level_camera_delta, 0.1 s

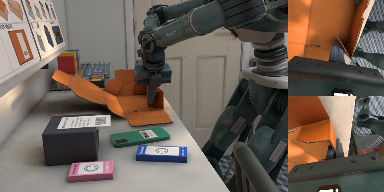R 27 272 1090, 7 93 -36, 98 0 20, 3. L 16 263 945, -7 93 35, 98 0 21, 0. Base. Camera 302, -1 26 97, 100 3 0

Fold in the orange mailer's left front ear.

R501502500500499499497 L516499527503500500500 B500500500
